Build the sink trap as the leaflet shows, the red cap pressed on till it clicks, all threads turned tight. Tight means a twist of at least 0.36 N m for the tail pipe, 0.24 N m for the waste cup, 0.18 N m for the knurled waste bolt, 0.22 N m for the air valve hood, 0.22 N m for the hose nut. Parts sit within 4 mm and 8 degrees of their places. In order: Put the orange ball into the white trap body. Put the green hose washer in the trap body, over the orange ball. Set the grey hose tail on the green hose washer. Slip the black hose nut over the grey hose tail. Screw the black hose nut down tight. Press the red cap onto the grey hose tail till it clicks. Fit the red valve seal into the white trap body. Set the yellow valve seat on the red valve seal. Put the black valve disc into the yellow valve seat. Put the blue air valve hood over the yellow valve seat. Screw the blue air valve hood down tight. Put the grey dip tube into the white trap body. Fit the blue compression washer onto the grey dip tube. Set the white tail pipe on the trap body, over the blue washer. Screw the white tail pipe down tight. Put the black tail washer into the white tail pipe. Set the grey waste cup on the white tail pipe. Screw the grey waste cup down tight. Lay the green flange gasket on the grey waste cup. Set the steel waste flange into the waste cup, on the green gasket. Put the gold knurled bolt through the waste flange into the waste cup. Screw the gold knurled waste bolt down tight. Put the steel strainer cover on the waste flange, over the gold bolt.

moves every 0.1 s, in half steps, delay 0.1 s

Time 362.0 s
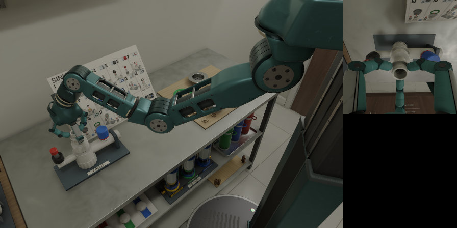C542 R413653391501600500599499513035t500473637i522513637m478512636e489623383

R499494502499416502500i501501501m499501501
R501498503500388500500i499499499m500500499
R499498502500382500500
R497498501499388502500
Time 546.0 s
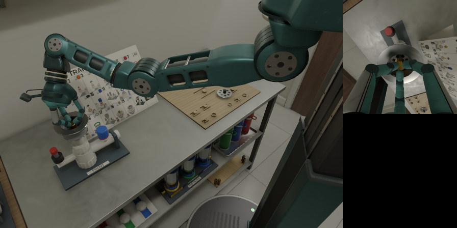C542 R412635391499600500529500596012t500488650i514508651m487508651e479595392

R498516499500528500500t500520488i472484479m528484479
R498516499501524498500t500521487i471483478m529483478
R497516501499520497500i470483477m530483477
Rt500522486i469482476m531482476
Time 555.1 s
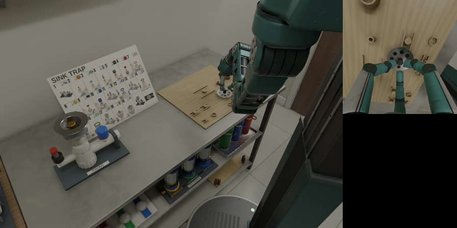C542 R564679496500600500539500408021t500481653i516510653m484509652e562638416

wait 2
R500506500
R502514501499498502500
R503518499
R500516500500500500500
R500516500
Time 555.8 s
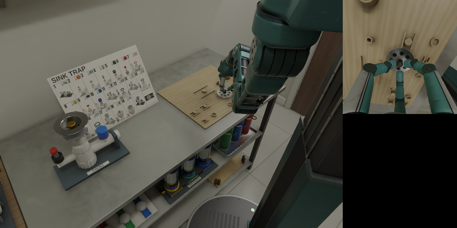C542 R564682496500600500540500408021t500481653i516510653m484509652e563638416

R500514500
R501510498
R499508497
R500504500
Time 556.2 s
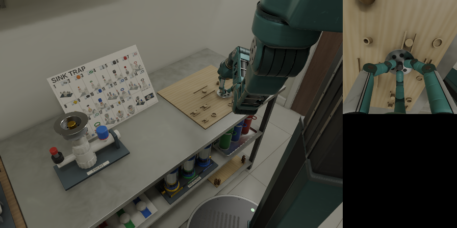C542 R564684496500600500539500408021t500481653i516510653m484509652e563638416

hold
hold
hold
Rt500506500i495497500m504498500
hold
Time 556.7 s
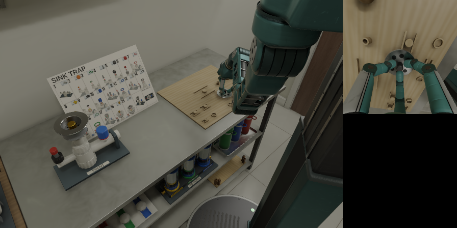C542 R564685496500600500539500408021t500481653i516509653m484509652e563638415

Rt500506499m504498500
Rt500501499i499499499m504498500
Rt500502499i497498498m501499499
Rt500506497i493496496m505497497
Rt500509496i489493494m508495495
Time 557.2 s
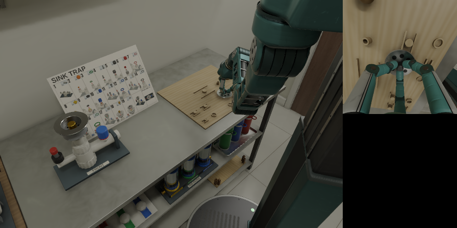C542 R564685496500600500539500408014t500485653i514508653m487507653e563638415

Rt500508497i491495496m507496496
Rt500507497
hold
hold
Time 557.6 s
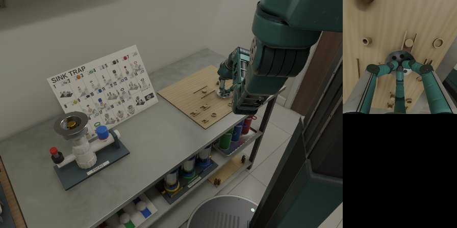C542 R564685496500600500539500408012t500487653i513507653m488507652e563638415

R498492499
R493484496500498500500
R481482487500496500500
R465488478500492500500
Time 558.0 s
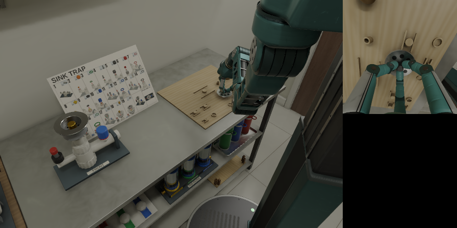C542 R564683496500600500540500408012t500487653i513507653m488507652e562638415

R448488468500488500500
R436484459500484500500
R421482452500480500500
R412480447500478500500i491494495
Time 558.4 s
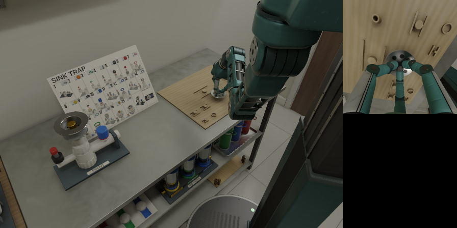C542 R553680490500600500547500412012t500487653i513507653m488507652e559641410

R407476443497476501500t500508497i490494495m508495496
R407472445497474501500t500509496i489493494m509495495
R406470447500474500500i488493494m510494495
R406468447500472500500
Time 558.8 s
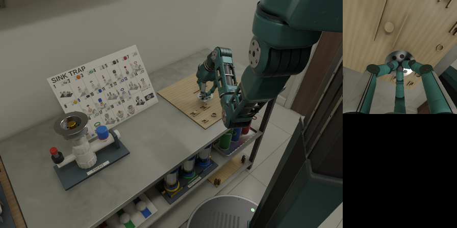C542 R534675478500600500562500422011t500487653i512507653m488507652e553644404

R406464447497472501500
R409460450497472501500
R408456452499472502500
R410454455499474502500
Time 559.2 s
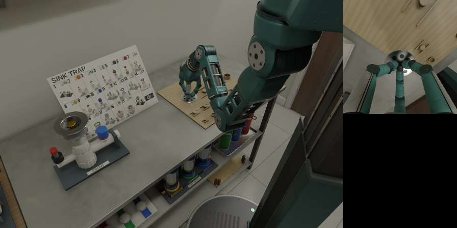C542 R514668467501600500577500436011t500487653i512507653m488507652e546644402

R409448457499474502500
R413446458500474500500
R413442458500474500500
R415442459497476501500
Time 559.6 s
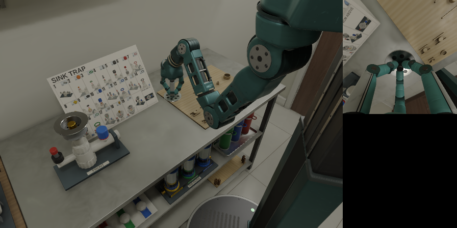C542 R495657457500600501588500453011t500487653i512507653m488507652e537641405

R415440459497478501500t500507497i492494496m506496497
R415440457500478500500i492494496
R416440455500476500500
R417444453499476502500i492494495
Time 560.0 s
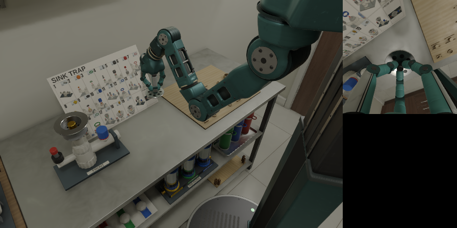C542 R476644448500600500595500469012t500487653i513507653m488507652e523634408

R416446448499478502500
R417450445500478500500
R417454440500478500500
R418460436499478502500
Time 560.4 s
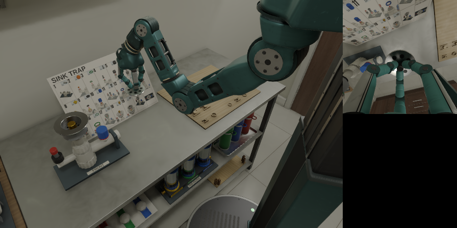C542 R458633437500600500599500485012t500487653i513507653m488507652e509626408

R419470433499478502500
R419476428499478502500
R421482423500478500500
R422488419500478500500i491494495m507496496
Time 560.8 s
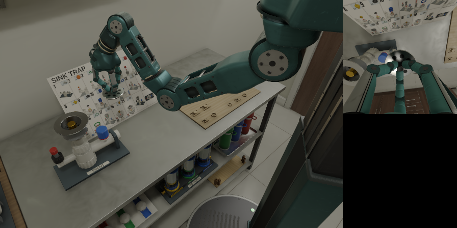C542 R440626423500600500600500502012t500487653i513507653m488507652e497617403

R424494418499478502500i492494496
R426498418499480502500t500508496i491493495m508496496
R433500423499480502500i490493494m509495495
R440504429499482502500t500510495i489492493m510494494
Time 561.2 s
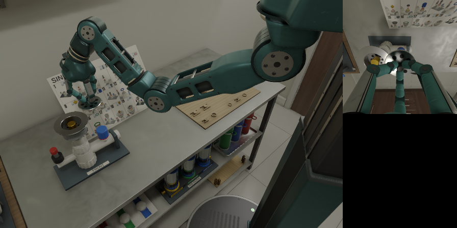C542 R424624405501600500598499518012t500487653i513507653m488507652e488611393

R452508442499486502500i489492493
R464510456499490502500i489492494
R479514474i489492494m509495495
R491518489t500507497i492494496m506497497
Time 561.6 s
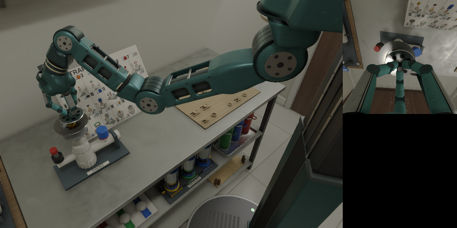C542 R413626392500600500596500529011t500487653i512507652m488507652e483606386

Ri492494496
R499504502i492494496
Ri492494496
Ri492494496
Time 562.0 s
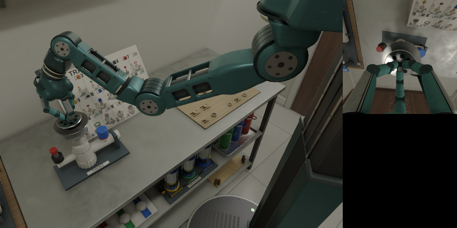C542 R412628391500600500596500529012t500487653i513507653m488507652e483607385

Ri492494496
Ri492494496
Ri492494496
Ri492493495
Ri492493495
Ri492493495
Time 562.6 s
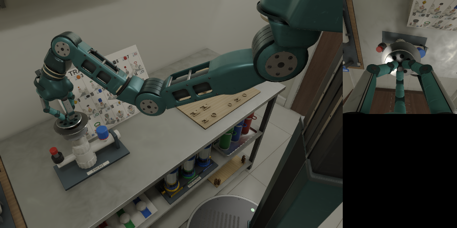C542 R412629391500600500596500529012t500487653i513507653m488507652e483607386

Ri492494496
R502502501504500501500i492494496
R504506501506500502500i492494496
R504508501i492493495
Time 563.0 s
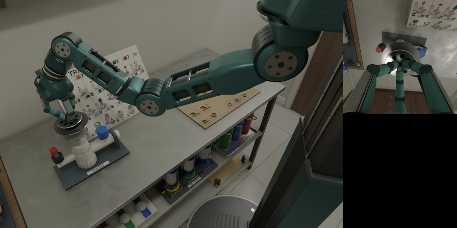C542 R412629391499600501596500529012t500487653i513507653m488507652e484607385

R502508501i492493495
R500506500i492493495
R500506500i492493496
R500508500i492493496
